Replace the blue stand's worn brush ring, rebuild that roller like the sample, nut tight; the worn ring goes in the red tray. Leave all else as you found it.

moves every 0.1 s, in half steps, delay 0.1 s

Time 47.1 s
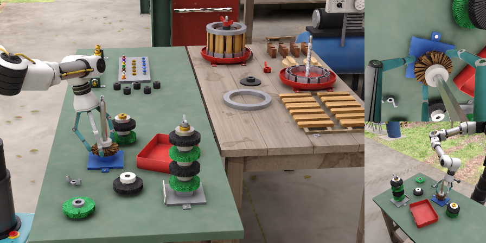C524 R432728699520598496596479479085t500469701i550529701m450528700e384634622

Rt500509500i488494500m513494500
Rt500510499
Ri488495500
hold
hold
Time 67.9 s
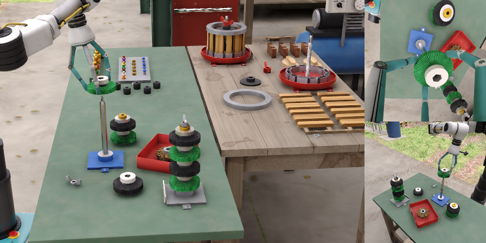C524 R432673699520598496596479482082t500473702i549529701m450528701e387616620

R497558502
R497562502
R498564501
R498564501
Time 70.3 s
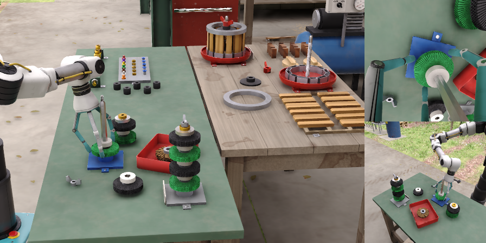C524 R432729699520598496596479482100t500466702i558534700m440534700e381641622

Rt500496498i499499500m502500500
Rt500496498i497498500m504498500
Rt500499499m504498500
Rt500500499i499499500m502499500
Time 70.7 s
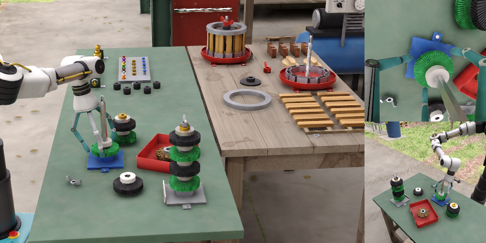C524 R432729699520598496596479482104t500461700i559535700m441534700e381641622

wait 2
R500484503
R500466503
R500430503
R497394502
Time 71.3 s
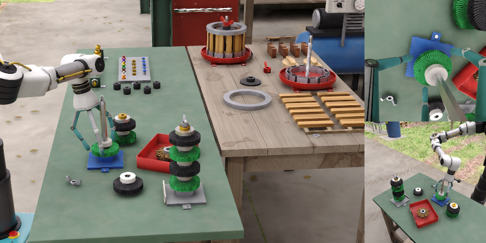C524 R432726699521598496596479482103t500462699i559534700m441534700e381640622

R497360502
R497334502
R499320498
R501314492
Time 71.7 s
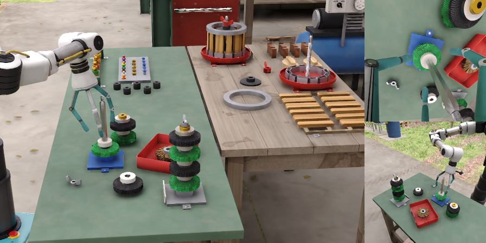C524 R432706699521598496596479481103t500462699i558534700m441534700e383633620

R511316478498504501500
R520330459498508501500
R535384429498514501500
R548450402500520500500
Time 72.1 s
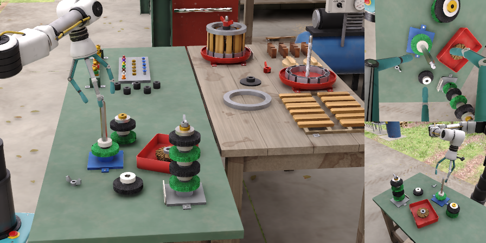C524 R434679695521598496596479479103t500462699i558534700m442534700e384620618

R555526388500522500500
R559582385500522500500
R556618389500522500500
R554634393499520498500
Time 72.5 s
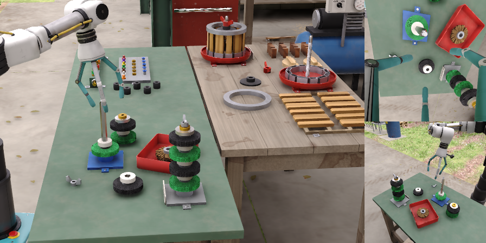C524 R442682678519598494593480469103t500462699i558534700m442534700e378618612

R551642395499520498500
R549644399499518498500
R543638408499518498500
R536626423499514498500
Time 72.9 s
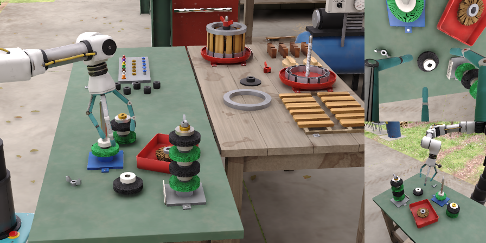C524 R451703662518598492589480459103t500462699i558534700m442534700e372625609

R527600444499512498500
R518572463
R509542479
hold
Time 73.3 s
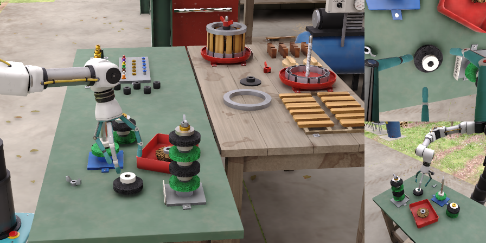C524 R455719653518598491587480454103t500462699i558534700m442534700e370631610

hold
hold
hold
R500512503
R500528503
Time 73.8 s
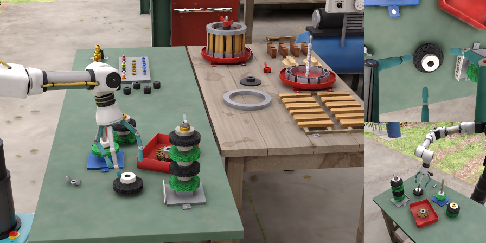C524 R456721652518598490586479454103t500462699i558534700m442534700e370631610

R500556503
R500574503
R500576503
R498562501
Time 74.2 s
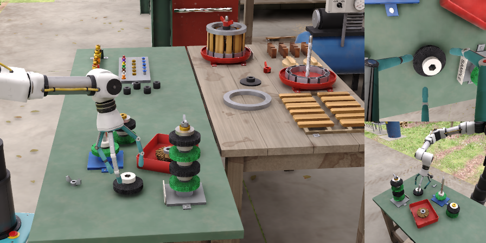C524 R456727652518598490586480454103t500462699i558534700m442534700e371634611

R498538501
hold
R497504502499500498500
R497500502
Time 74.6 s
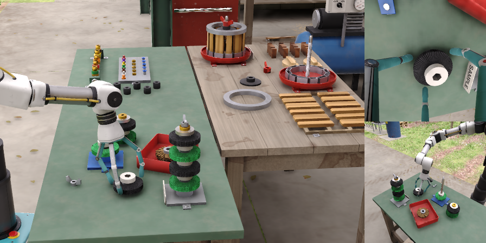C524 R456736652518598490586480454103t500462699i558534700m442534700e371637613

hold
hold
Rt500509500i491495500m509495500
Rt500506502i488492501m513493501
